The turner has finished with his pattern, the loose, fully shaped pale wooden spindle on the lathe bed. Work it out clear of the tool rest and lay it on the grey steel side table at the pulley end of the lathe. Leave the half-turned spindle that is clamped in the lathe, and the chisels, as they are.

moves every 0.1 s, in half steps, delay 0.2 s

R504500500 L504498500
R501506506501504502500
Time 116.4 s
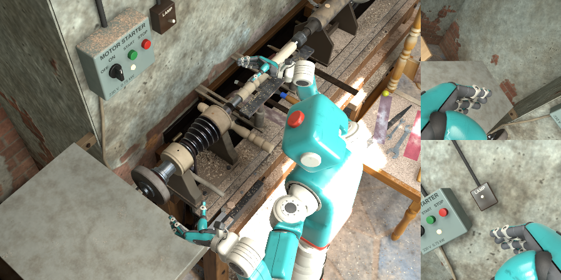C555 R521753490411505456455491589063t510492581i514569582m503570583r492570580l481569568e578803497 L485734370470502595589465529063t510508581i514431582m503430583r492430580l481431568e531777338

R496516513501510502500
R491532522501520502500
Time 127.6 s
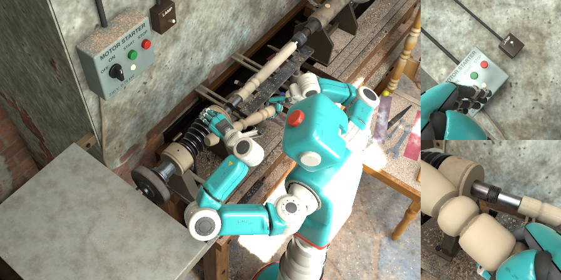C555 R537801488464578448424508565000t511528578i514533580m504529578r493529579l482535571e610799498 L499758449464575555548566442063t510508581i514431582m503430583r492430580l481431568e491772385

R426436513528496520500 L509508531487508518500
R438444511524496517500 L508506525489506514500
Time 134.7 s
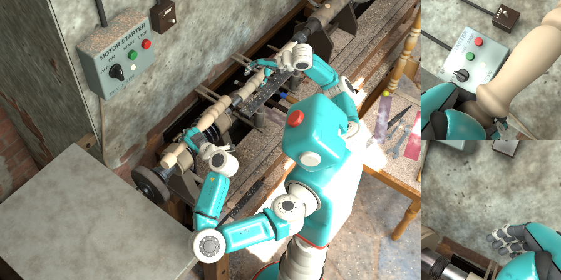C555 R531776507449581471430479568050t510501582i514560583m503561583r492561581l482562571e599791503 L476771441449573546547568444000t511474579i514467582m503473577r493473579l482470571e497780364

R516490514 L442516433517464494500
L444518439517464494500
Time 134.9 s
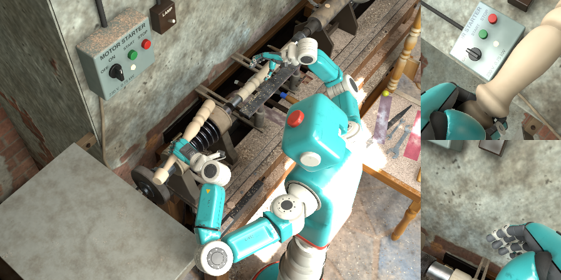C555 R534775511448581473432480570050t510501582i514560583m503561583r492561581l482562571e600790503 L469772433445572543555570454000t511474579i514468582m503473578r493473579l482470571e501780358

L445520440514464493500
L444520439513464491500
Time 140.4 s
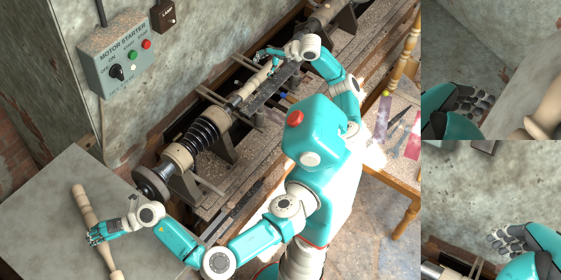C555 R535774513448581473433480571050t510501582i514560583m503561583r492561581l482562571e601790503 L426788382448586497581550529053t511503581i514440583m502440583r492440580l482440572e501782358

L562462502499500521500
L547472503499500516500
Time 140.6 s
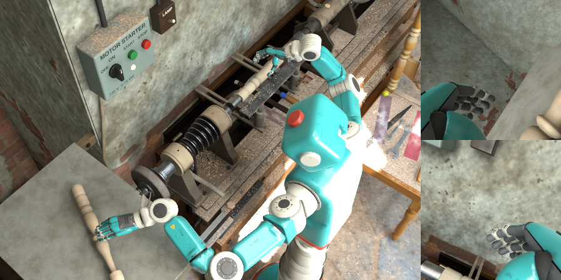C555 R535774513448581473433480571050t510501582i514560583m503561583r492561581l482562571e601790503 L435782383440580496576559529049t510499582i514440583m502440583r492440580l482440572e506779352

L532482502499500512500
L518490500
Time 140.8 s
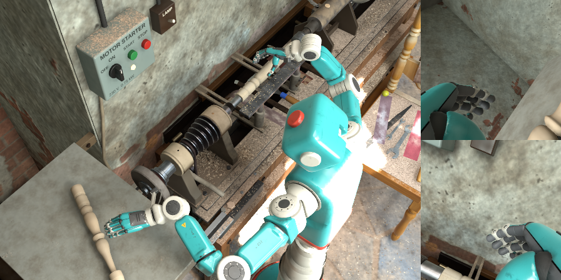C555 R535774513448581473433480571050t510501582i514560583m503561583r492561581l482562571e601790503 L439779383436577496573562529048t510498582i514440583m502440583r492440580l482440572e508778350

hold
hold
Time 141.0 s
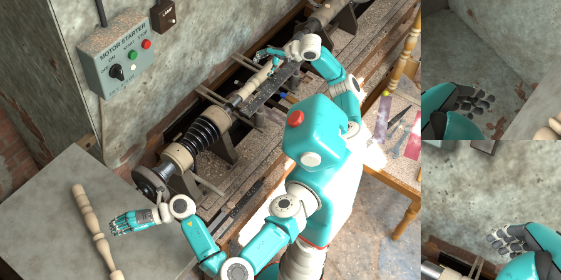C555 R535774513448581473433480571050t510501582i514560583m503561583r492561581l482562571e600790503 L442778383433574496570565528048t510498582i514440583m502440583r492440580l482440572e510777348

hold
hold
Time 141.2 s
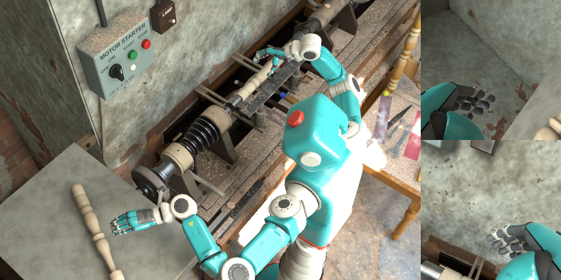C555 R535774513448581473433480571050t510501582i514560583m503561583r492561581l482562571e600790503 L442778383433574496571565528048t510498582i514440583m502440583r492440580l482440572e510777348

hold
L502500499
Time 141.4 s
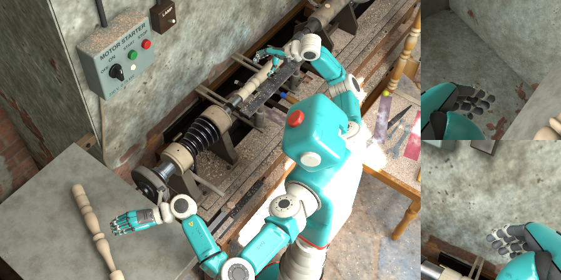C555 R535774513448581473433480571050t510501582i514560583m503561583r492561581l482562571e600790503 L442778383433574496571565528048t510498582i514440583m502440583r492440580l482440572e510777348

hold
hold
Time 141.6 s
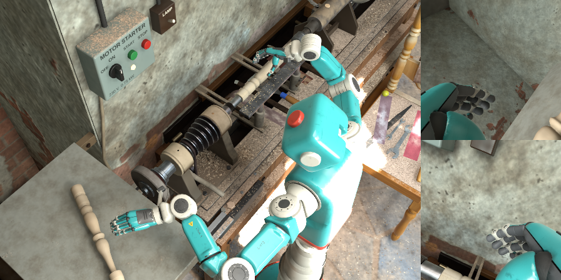C555 R535774513448581473433480571050t510501582i514560583m503561583r492561581l482562571e601790503 L442778383433574496571565528048t510498582i514440583m502440583r492440580l482440572e510777348

hold
hold
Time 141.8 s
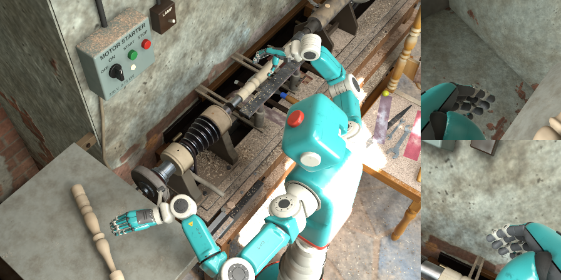C555 R535774513448581473433480571050t510501582i514560583m503561583r492561581l482562571e601790503 L441778383433574496571565528048t510498582i514440583m502440583r492440580l482440572e510777348

done
